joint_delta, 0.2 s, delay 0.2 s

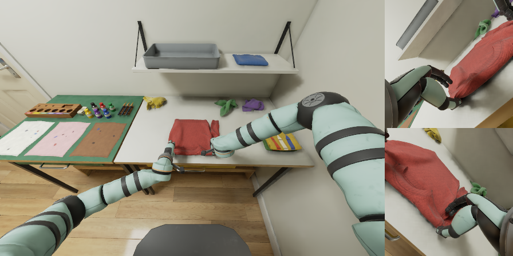R joints 95 35 -123 98 -160 56 -74, 513 -108 820, 0 0 -100, 100 0 0, 37, tips 12 14 104, 18 64 105, 3 64 105. L joints 32 32 -58 101 -4 -75 102, 514 106 817, 47 0 -88, -88 0 -47, 36, tips 13 -15 104, 18 -64 105, 3 -64 105. Torso joints 278. Base. Head 0 41. Camera 125 0 1406, 69 0 -73, 0 -100 0

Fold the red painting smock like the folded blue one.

R554578488582527490477500t500500500i500500500m500501500 L505543546596633425451499t500501500i500500500m500500500 E500500
